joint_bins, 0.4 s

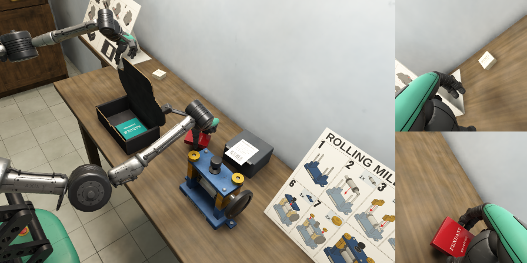R joints 73 28 -22 55 56 -79 -33, 708 -290 865, -1 1 -100, 82 57 0, 48, tips 15 12 125, 23 76 125, 6 76 125, -10 40 58, -21 40 52. L joints 91 18 -58 69 27 -102 43, 685 168 953, -10 27 -96, -95 -31 1, 58, tips 15 -10 125, 24 -84 126, 6 -84 125, -10 -40 66, -22 -39 60. Torso joints 170. Base. Camera 229 -797 1559, 49 53 -69, 78 -62 7

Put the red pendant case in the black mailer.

95 161 146 209 132 101 177 89 128 128 128 128 128 128 128 128 128 128 128 128 128 128 128 128 128 128 128 128 128 128 156 128 128 128 128 128 128 128 128 128 128 128 128 128 128 128 128 128 128 128
